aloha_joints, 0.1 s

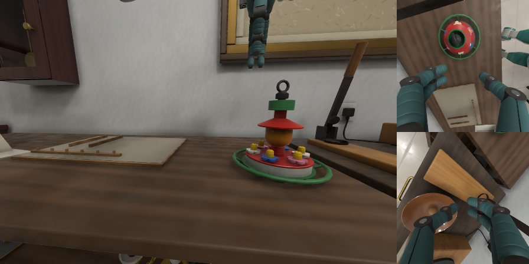R joints 131 66 -100 63 -56 68 134, 694 -243 160, 25 31 -92, 37 85 39, 15, tips 0 -17 145, 12 16 147, -12 16 147. L joints 140 57 -79 87 -65 103 -107, 508 104 262, 0 1 -100, -99 -16 0, 60, tips 0 39 145, 12 -38 146, -12 -38 146. Torso joints 366. Base. Head 31 10. Camera 172 48 145, 84 51 -17, 52 -85 0
[2.444, 0.992, -1.375, 1.513, -1.131, 1.805, -1.871, 0.47, 0.000, 0.039, 0.145, 0.012, -0.038, 0.146, -0.012, -0.038, 0.146, 2.286, 1.152, -1.752, 1.102, -0.977, 1.187, 2.344, 0.12, 0.000, -0.017, 0.145, 0.012, 0.016, 0.147, -0.012, 0.016, 0.147, 0.366, 0.000, 0.000, 0.000, 0.546, 0.172]

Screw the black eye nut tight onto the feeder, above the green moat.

done
